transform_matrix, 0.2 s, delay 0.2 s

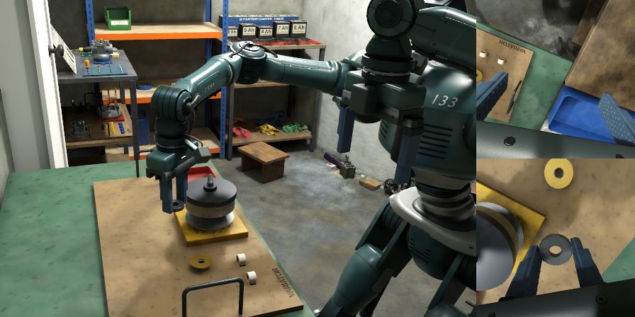R 585 -163 127, -1 0 -100, 85 52 -1, 36. L 402 166 325, 1 0 -100, 0 100 0, 110. Base. Camera 884 618 599, -45 -79 -41, -88 48 4
right matrix: -0.523 0.852 -0.009 0.585 0.852 0.523 -0.002 -0.163 0.003 -0.009 -1.000 0.127; gripper: 0.036
left matrix: -1.000 -0.002 0.008 0.402 -0.002 1.000 0.005 0.166 -0.008 0.005 -1.000 0.325; gripper: 0.110
base: 0.000 0.000 0.000

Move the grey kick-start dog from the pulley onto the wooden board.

right matrix: -0.523 0.852 -0.001 0.617 0.852 0.523 -0.003 -0.150 -0.002 -0.003 -1.000 0.045; gripper: 0.000
left matrix: -1.000 -0.002 0.008 0.402 -0.002 1.000 0.004 0.166 -0.008 0.004 -1.000 0.325
